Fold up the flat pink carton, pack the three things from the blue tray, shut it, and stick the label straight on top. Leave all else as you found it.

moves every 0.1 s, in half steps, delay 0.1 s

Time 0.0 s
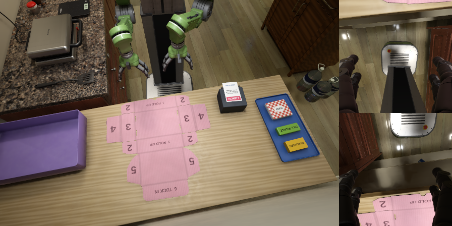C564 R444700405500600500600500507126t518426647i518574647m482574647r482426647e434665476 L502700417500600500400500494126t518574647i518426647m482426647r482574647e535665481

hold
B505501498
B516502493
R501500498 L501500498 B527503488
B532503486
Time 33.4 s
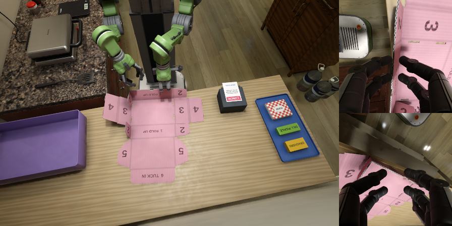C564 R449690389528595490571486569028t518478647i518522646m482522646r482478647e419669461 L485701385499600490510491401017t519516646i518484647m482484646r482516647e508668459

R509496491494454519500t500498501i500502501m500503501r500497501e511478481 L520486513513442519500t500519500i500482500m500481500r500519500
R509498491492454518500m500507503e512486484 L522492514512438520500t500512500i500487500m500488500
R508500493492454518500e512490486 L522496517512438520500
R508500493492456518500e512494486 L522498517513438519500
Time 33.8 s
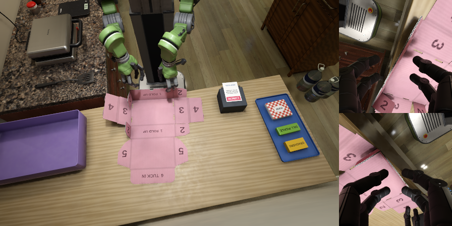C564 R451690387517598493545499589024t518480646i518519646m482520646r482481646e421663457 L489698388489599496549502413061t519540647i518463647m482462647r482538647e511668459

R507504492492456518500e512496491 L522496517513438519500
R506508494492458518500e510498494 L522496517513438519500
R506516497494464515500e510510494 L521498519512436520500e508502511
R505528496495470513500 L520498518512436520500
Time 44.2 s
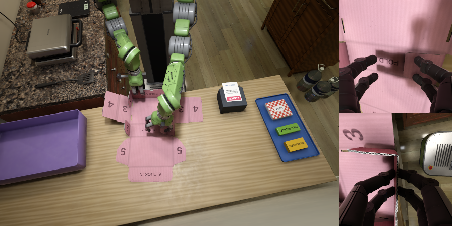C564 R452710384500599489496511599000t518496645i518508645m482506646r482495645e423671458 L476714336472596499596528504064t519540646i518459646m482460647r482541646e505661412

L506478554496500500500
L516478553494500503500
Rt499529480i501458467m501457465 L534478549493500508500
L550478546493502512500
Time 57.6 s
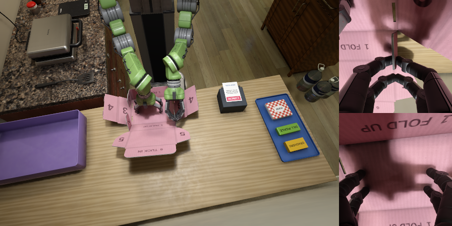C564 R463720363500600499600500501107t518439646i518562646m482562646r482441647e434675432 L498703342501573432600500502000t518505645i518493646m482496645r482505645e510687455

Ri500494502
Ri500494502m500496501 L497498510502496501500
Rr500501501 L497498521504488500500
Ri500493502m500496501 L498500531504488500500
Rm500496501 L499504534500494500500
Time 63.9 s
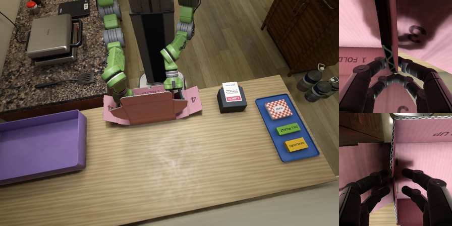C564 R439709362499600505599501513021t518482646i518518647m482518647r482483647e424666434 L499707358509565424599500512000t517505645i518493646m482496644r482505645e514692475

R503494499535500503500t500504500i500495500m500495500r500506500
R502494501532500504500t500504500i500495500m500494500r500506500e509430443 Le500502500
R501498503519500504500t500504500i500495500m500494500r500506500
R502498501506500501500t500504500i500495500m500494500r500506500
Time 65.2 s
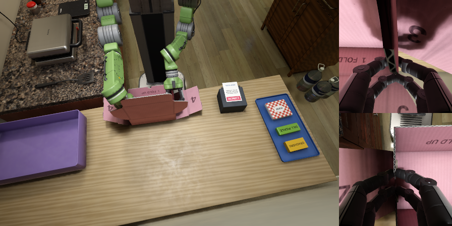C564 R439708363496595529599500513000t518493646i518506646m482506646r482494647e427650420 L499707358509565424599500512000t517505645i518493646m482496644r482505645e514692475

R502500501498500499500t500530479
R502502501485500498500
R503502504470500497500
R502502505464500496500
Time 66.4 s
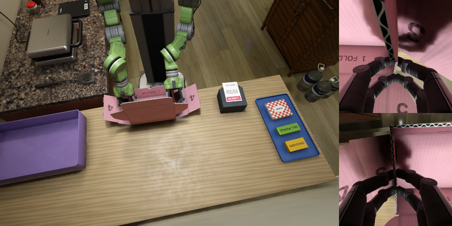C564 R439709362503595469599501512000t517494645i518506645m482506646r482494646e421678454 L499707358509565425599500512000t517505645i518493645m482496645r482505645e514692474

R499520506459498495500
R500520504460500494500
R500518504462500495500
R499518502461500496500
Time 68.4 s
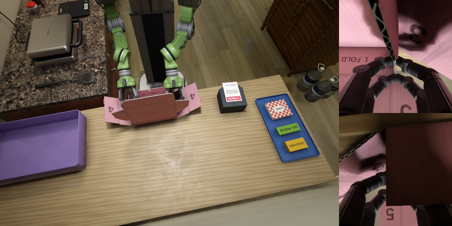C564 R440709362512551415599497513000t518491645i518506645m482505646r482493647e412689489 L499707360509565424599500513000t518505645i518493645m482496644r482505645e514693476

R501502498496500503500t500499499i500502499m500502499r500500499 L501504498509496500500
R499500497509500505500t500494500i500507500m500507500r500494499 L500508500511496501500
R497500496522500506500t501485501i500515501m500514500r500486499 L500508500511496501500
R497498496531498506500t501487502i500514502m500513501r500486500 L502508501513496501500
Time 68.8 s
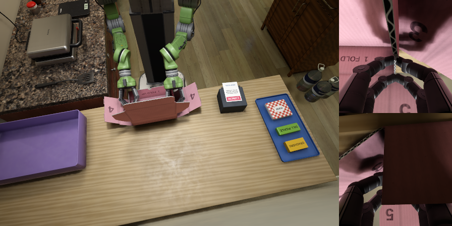C564 R441709362512556418599498513007t518487645i518510645m482510646r482490646e412689487 L499707359510568428599501515000t518505645i518493645m482496644r482505645e513692473

R499498497534498505500t500493501i500509501 L502508501513496501500
R499498497534498505500t500500501i500503501m500505501r500494501
R499498497531498506500r500498500
R499496497531498506500
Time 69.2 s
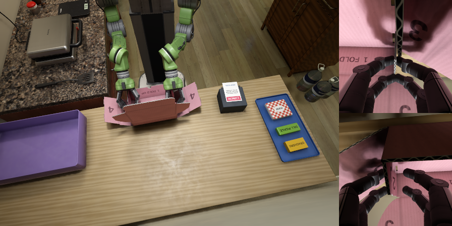C564 R440710362510574434599499514028t518478647i518522646m482521647r482478647e416687476 L499706359512572432599500517000t518505645i518493645m482496644r482505645e512691470

R499496497534498505500
R499498497534498505500
R499498497533498507500
R499498497533498507500
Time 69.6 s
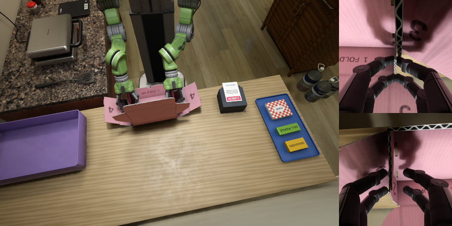C564 R440710361508588453599500516027t519478647i518522646m482522647r482478646e419683463 L499706359512572432599500517000t518505645i518493645m482496644r482505645e512691470

R499498497534500505500
R499498497534500505500
R499498497529498505500
R500498500519498504500
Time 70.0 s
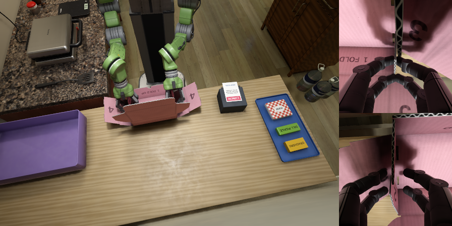C564 R439710361504597476599500517027t519478647i518522646m482522647r482478646e421676449 L499706359512572432599500517000t518505645i518493645m482496644r482505645e512691470

hold
hold
hold
R502500501502500501500t500503500i500498500m500497500r500502500 L503510504509500500500
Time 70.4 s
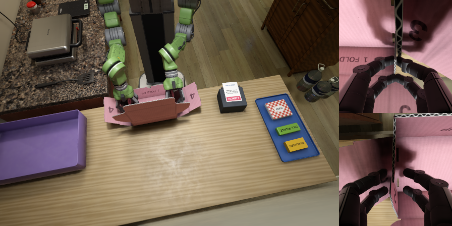C564 R439710361503598481599500517027t519478647i518522646m482522647r482478646e422673444 L499706359512572432599500517000t518505645i518493645m482496644r482505645e512691470

R503498499506500501500t500506500i500495500m500494500r500504500 L503510504515498502500
R503498499509498500500 L503512504517498503500
R503498499506498501500t500506500i500495500m500494500r500504500 L504512505517498503500
R502500501504500500500t500506500i500495500m500494500r500504500 L503514506
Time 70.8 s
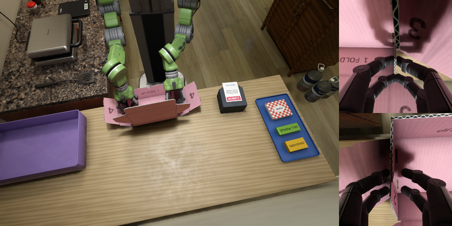C564 R440710361503599486598500518018t519484647i518518646m482517647r482481646e423671442 L500706358511576436598500518000t518505645i518493645m482496644r482505645e512690467

Rt500505500i500495500m500494500r500504500 L503516506509500500500
R501498503t500506500i500495500m500494500r500504500 L501516507
Rt500506500i500495500m500494500r500504500
Rt500506500i500495500m500494500r500504500
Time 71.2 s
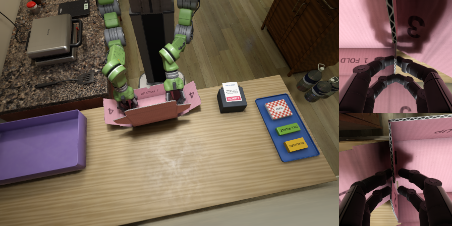C564 R440710361502599487598500518006t519490647i518512647m482510647r482485646e423671441 L500706359511578438598500518000t518505645i518493645m482497644r482505645e511689465

Ri500495500m500495499r500505500 L502516505
Rt500501499i500499500r500505500
Rt500500499r500505500
Ri500500499m500499500r500502500
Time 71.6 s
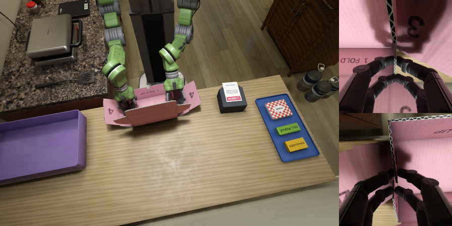C564 R440710361502599487598500518001t519493647i518510647m482505646r482490647e423671441 L500706359511578438598500518000t518505645i518493645m482497644r482505645e511689465

R502500501497500501500t500515493i500480490m500483491r500516492
R501504503485500498500t500527485i500464477m500466477r500533478
R500506504471500495500t500534476i500455464m500457463r500543465
R501508507464500494500t500532477m500460465r500540467
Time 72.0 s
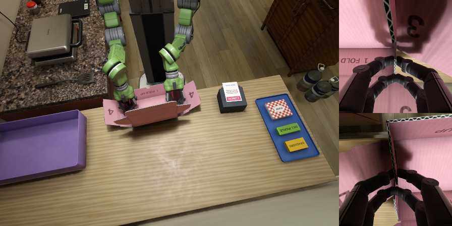C564 R440710361503598480598500518000t518496646i518508646m482501645r482493645e423673443 L500706359511578438598500518000t518505645i518493645m482497644r482505645e511689465

R501510507464500494500m500461466
R502512505464500494500
R502514505463500493500
R502516505463498493500
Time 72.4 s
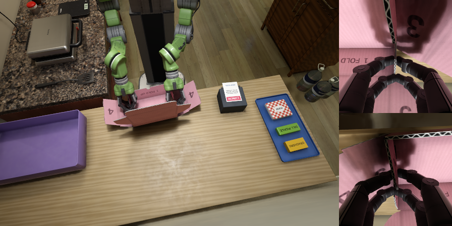C564 R440710361508589455598501518000t518497645i518508646m482502645r482493645e420681457 L500706359511578438598500518000t518505645i518493645m482497644r482505645e511689465

R503516504463500493500
R503516504463500493500
R503514504464500494500
R501510503477500496500
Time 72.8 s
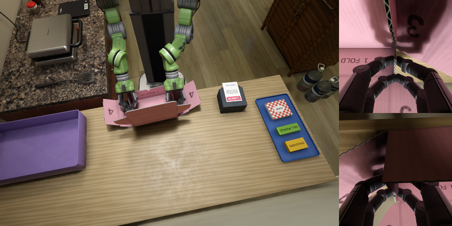C564 R440712360512573433598500518000t518496646i518508646m482502645r482493645e416688472 L500706359511578438598500518000t518505645i518493645m482497644r482505645e511689465

hold
hold
hold
Rt501517491i500474486m500477486r500524487
R501504503t499500500i500499500m500499500r500501500
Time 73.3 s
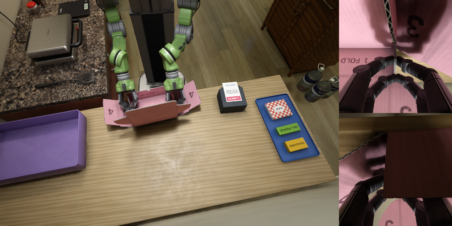C564 R440712360513569428598500518000t518496646i518508646m482502645r482493645e415689477 L500706359511578438598500518000t518505645i518493645m482497644r482505645e511689465

R501502503t500499500i500501500m500501500r500499500
R501502503502500501500t500499500i500501500m500501500
R500498500512500502500t501499499i500501499m500501499r500499499 L501518507500498500500
R499496497525498505500t500498499i500502499m500502499r500499499 L499518511494496499500
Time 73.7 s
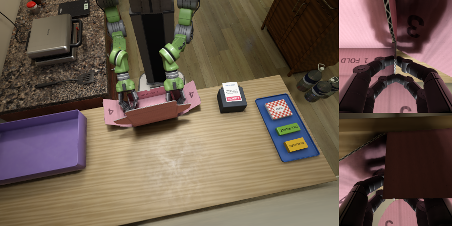C564 R440712361513569429598500518001t517494647i518510646m482504646r482490646e415689478 L500706359511578438598500518000t518505645i518493645m482497644r482505645e511689465

R498494495531498506500t500490499i500509500m500510500r500492500 L499518511490496497500
R498494495533498507500t500484500i500515501m500516501r500485501 L499516511489496496500
R500492496533498507500t501487501i500511501r500483501 L499514511489496496500t500470479i501543465
R500492496533498507500i500505501m500510501r500485501 L500514509489498496500i501543465
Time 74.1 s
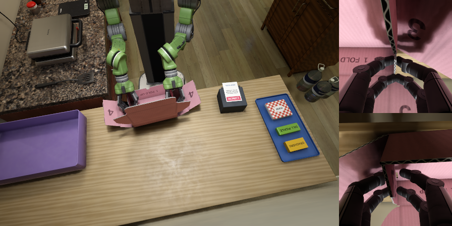C564 R440712360510583444598501519017t518485646i518517646m482512645r482484646e418686466 L499706360514572432598500520000t518505645i518493645m482496644r482505645e512691470

R500492496533498507500r500494500 L500512509488498498500i501543465
R500494496533498507500i500499500r500502500 L499512511488496498500i501543465
R499494497533498507500r500506500 Li501543465
R497494496531498506500r500506500 Li501543465
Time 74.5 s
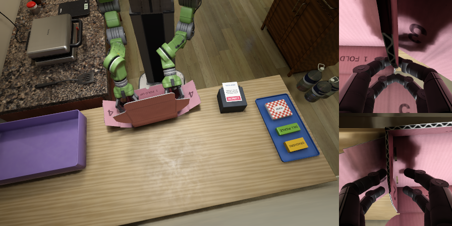C564 R440711360507594466598501521029t519478647i518523647m482521646r482472647e421679452 L499707361517564425597501523000t517505645i518493645m482496644r482505645e514692476

R498494495531498506500
R499494497531498506500
R500496500519498504500
hold
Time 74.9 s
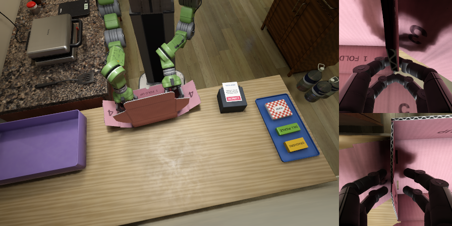C564 R439710359503599489597500523029t519478647i518522647m482521646r482478646e423671439 L499707361518563424597501523000t517505645i518493645m482496644r482505645e514693477

hold
hold
R502498497491500500500t500503500i500497500m500498500r500502500e498500512 Le500502500
R504498493483498497500t500505500i500495500m500496500r500505500
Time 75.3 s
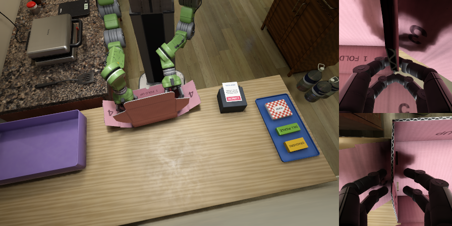C564 R439710359502600491597500523029t519478647i518522647m482521646r482478646e423670437 L499707361517563424597501523000t517505645i518493645m482496644r482505645e514693477

R502498497486498497500t500505500i500495500
Rt500505500i500495500m500496500r500505500
Rt500505500i500495500m500496500r500505500
Rt500505500i500495500m500496500r500505500
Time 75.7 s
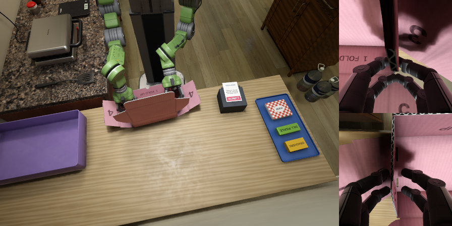C564 R439710358504598483597500524017t519484647i518517647m482517646r482483646e423671441 L499707361517563424597501523000t517505645i518493645m482496644r482505645e514693477

R502498501t500505500i500495500m500496500r500505500
Rt500505500i500494500m500496500r500505500
Rt500505500i500494500m500496500r500505500
Rt500505500i500494500m500495500r500505500
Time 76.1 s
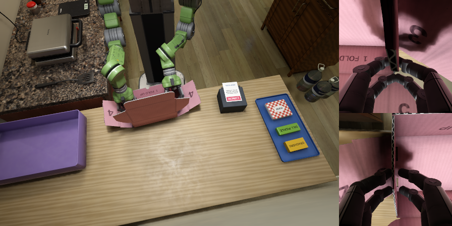C564 R440710358504598483597500524005t519490647i518511647m482513646r482488647e423671441 L499707361517563424597501523000t517505645i518493645m482496644r482505645e514693477

Rt500505500i500494500m500495500r500505500
Rt500500499i500499500r500505500
Rt500500499i500499499m500495500
R499500502498500499500t500509496i500487494m500490496r500510495
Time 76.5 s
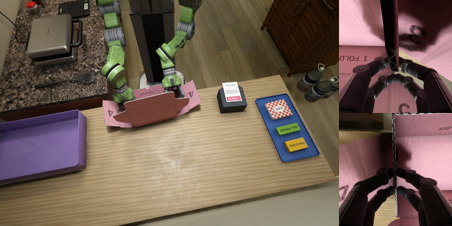C564 R440710358504598483597500524000t519492647i518508648m482509647r482492647e423671441 L499707361517563424597501523000t517505645i518493645m482496644r482505645e514693477

R499504502486500497500t500523489i500469482m500473484r500528483
R500508504472500493500t500533479i500457467m500460468r500541467
R502508505465500492500t500534476i500454462m500457464r500543463
R502510505465500492500m500458465r500543464
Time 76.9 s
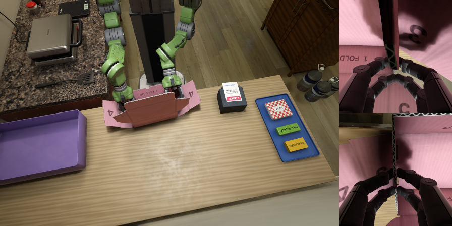C564 R440710358507595470597500524000t519495646i518507647m482506646r482494646e421678450 L499707361517563424597501523000t517505645i518493645m482496644r482505645e514693477

R502510505464500491500t500532477m500458466
R500510504464498491500r500542465
R500512504462500490500
R503512504462500490500
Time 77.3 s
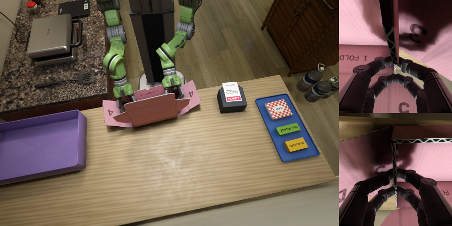C564 R440711358512586450597501524000t518495646i518507647m482506645r482494646e419683460 L499707361517563424597501523000t517505645i518493645m482496644r482505645e514693477

R503512504462500490500
R501510503464500491500 L500508500501502498500
R501504503476504493500 L500506496501504498500
R502500505490508497500 L502506488500508500500
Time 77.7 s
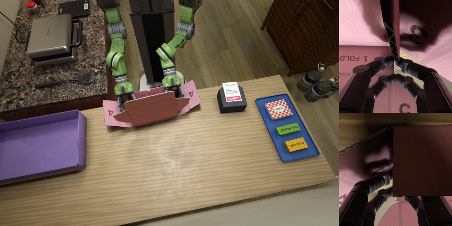C564 R440713358517569430597501524000t519495646i518507647m482506645r482494646e416688475 L499707362517563424597500523000t517505645i518493645m482496644r482505645e514693477

R503498506496512500500 L503504479502514501500
R504496509496518500500 L503504474503518499500
R505498512497520498500 L503504470501520498500
R505498512498520499500 L501504470500520500500
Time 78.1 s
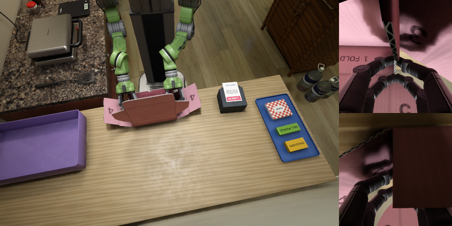C564 R440713359511567426599500515000t519495646i518507647m482506646r482494646e415689478 L499707357511563423599500514000t517505645i518493645m482496644r482505645e514693475

R503500511497518501500 L500506475500518500500
R504500509496514500500 L500508479500516500500
R503502506496508500500
L499506497
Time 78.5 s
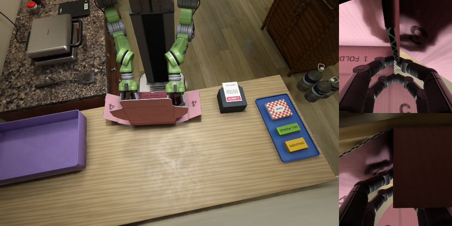C564 R441713361501567426600500502000t519495646i518507647m482506646r482494646e415689478 L499707352500563422600500501000t517505645i518493645m482496644r482505645e513693472

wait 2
Lt501477486i500535476m500532477r500467477
L500504500t500492496i500514494m500512494r500487494
L500504500503500499500t500501500i500500501m500500501r500500501
Lt500501500i500499500m500499500r500501500
L501502498t500501499i500498499m500499499r500502499
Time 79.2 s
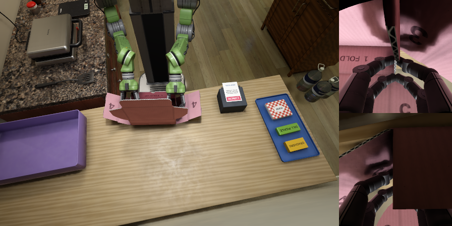C564 R441713361500567425600500501000t519495646i518507647m482506645r482494646e415689478 L499707351500563422600500499000t517506645i518492646m482495645r482506646e513693471

R500498500 L503496504503500499500t500501499i500498499m500499499r500502499
L500480528514500499500t500505500i500495500m500494500r500505500
L500464553530498496500t501514501i500488501m500488501r500511501
L505456556537498496500t501518501i500484501m500482501r500517501
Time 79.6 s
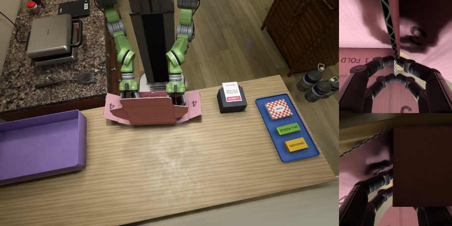C564 R441713361501566425600500501000t519495646i518507647m482506645r482494646e415689478 L499705355500569428600499500006t517510645i518488646m482491645r482510645e513691469

L516456546541496496500t501520501i500481501m500479501r500520501
L544456524551496494500t500517501i500482500m500480501r500520501
L569454504563496494500
L574456491562496496500t500506500m500492500r500508500
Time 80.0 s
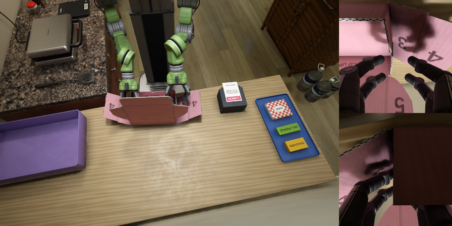C564 R441713361501566425600500501000t519495646i518507647m482506645r482494646e415689478 L504698363504586449600496501045t518531646i518470647m482471647r482529647e512685459

L570460486555496496500
L575466489546496496500
Rt500531478 L592476495537496496500
L608494499527498497500
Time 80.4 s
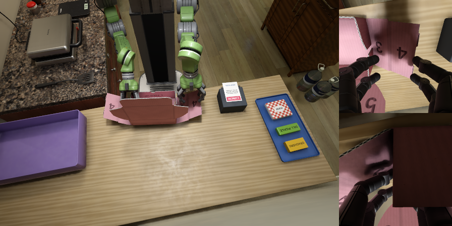C564 R441713361501566425600500501000t519495646i518507647m482506645r482494646e415689478 L520690362507599488600493501058t518537647i518463647m482463647r482537647e515663439

L607516501
L588538503
L548556504
L515558502
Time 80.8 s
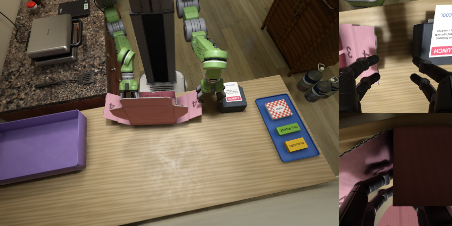C564 R441713361501566425600500501000t519495646i518507647m482506645r482494646e414689478 L541693362508600500600492501058t518537646i518463646m482463647r482537647e523657433

L499536502
hold
hold
hold
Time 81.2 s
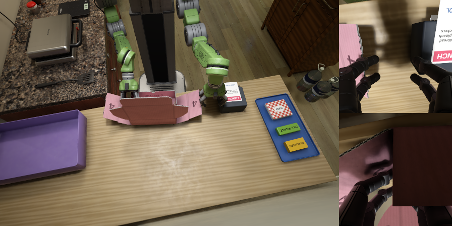C564 R441713361501566425600500501000t519495646i518507647m482506645r482494646e414689478 L543701362508600500600492501058t518537646i518463646m482463647r482537647e524663434

hold
hold
L499498502
L498498503
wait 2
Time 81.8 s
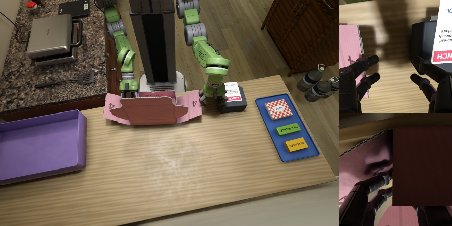C564 R441713361501566425600500501000t519495646i518507647m482506645r482494646e414689478 L543701362509600499600491501058t518537646i518463646m482463647r482537647e523663434

hold
L478482502501500494500
R499500502e499504502 L456468501500498488500e473466503
L447462500500498484500
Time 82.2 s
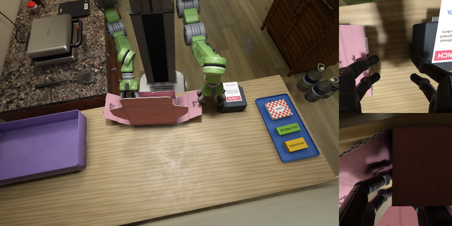C564 R441713361500566425600501501000t519495646i518507647m482506645r482494646e414689478 L540698362511599500599489501058t518537646i518463646m482463647r482537647e522663434

L446460502501500482500
L443466503501500482500
L440472501502500485500m500496501
Re499504502 L440476501501500487500e469464498
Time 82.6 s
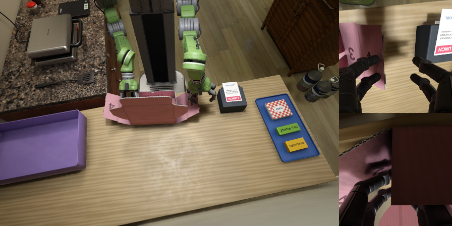C564 R441713361500566425600500501000t519495646i518507647m482506645r482494646e415689478 L529691362524597500597476502058t518537646i518464646m482464646r482537647e515656435

L440482501500500491500
L437492501
L438502500501500503500
Re499504502 L440512501500500509500e483496497
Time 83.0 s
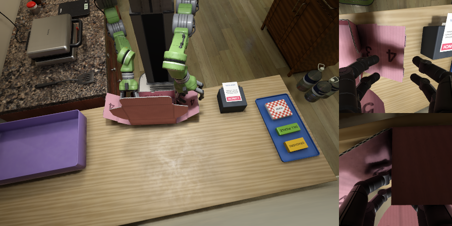C564 R441713361501566425600500501000t519495646i518507647m482506645r482494646e415690478 L516688362529596500596471502058t518537646i518463646m482463647r482537647e509650435

L446520502499500513500e490500501
Re500492500 L455526502500500521500e498510499
L462530502500500528500e507520499
Re499496502 L474528501499500534500
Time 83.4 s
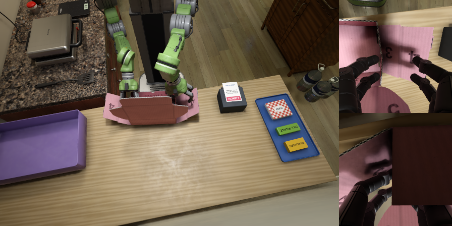C564 R441713361501566425600500501000t519495646i518507647m482506645r482494646e415690478 L504693362518598501598482502058t518537646i518463646m482463647r482537647e506651434

L481524501498500536500
L484520500498500536500
L485520503499500534500
L490510501499500522500
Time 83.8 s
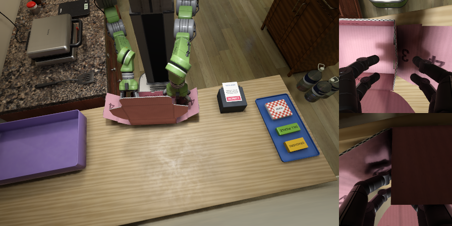C564 R441713361501566425600500501000t519495646i518507647m482506645r482494646e415689478 L499698361493600500600507502058t518537646i518463646m482462647r482537647e510657435

hold
hold
L501500503
L508496502499500497500
